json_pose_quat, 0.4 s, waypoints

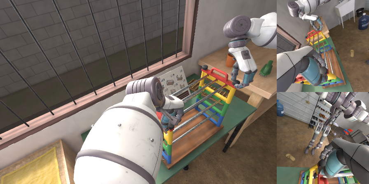R 622 -209 418, 8 -3 -100, -91 41 -8, 27, tips 22 33 153, 34 80 155, 9 81 154. L 624 213 417, -1 9 -100, -24 97 9, 25, tips 22 -34 153, 34 -81 154, 9 -79 154. Base. Camera 364 445 918, 68 -31 -67, -51 -85 -13
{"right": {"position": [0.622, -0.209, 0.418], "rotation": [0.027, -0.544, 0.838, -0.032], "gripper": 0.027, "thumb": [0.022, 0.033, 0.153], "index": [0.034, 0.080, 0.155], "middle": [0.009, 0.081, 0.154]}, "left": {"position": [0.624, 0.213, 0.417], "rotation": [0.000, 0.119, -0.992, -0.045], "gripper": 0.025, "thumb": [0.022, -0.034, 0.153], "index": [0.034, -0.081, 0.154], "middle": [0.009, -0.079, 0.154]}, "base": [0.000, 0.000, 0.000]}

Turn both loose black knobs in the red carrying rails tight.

{"right": {"position": [0.622, -0.209, 0.417], "rotation": [0.022, -0.503, 0.863, -0.036], "gripper": 0.011, "thumb": [0.022, 0.037, 0.153], "index": [0.034, 0.075, 0.155], "middle": [0.009, 0.078, 0.154]}, "left": {"position": [0.623, 0.212, 0.416], "rotation": [-0.014, -0.277, -0.960, -0.045], "gripper": 0.009, "thumb": [0.022, -0.044, 0.151], "index": [0.033, -0.077, 0.153], "middle": [0.009, -0.074, 0.153]}}
